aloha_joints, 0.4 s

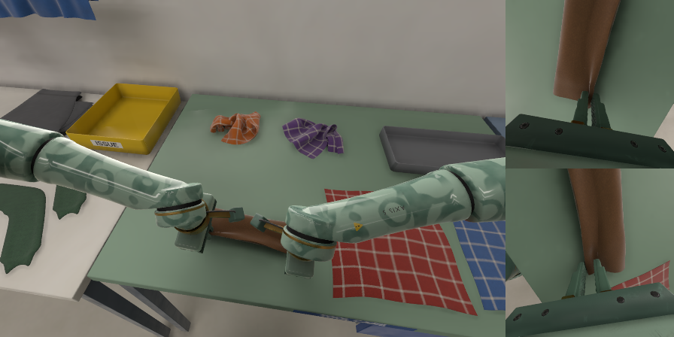R joints 86 19 -114 118 -154 91 -5, 362 -53 885, 26 -2 -97, 96 -5 26, 16. L joints 88 39 -118 124 -153 80 -19, 382 156 884, 26 -1 -97, -96 6 -26, 8. Torso joints 374. Base. Head 8 48. Camera 132 11 1409, 66 9 -74, 14 -99 0
[1.535, 0.685, -2.056, 2.165, -2.677, 1.401, -0.327, 0.07, 1.493, 0.325, -1.993, 2.056, -2.683, 1.593, -0.088, 0.15, 0.374, 0.000, 0.000, 0.000, 0.140, 0.838]

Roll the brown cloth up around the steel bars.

[1.534, 0.687, -2.033, 2.137, -2.516, 1.388, -0.405, 0.15, 1.466, 0.344, -1.952, 2.034, -2.559, 1.563, -0.154, 0.15, 0.374, 0.000, 0.000, 0.000, 0.140, 0.838]
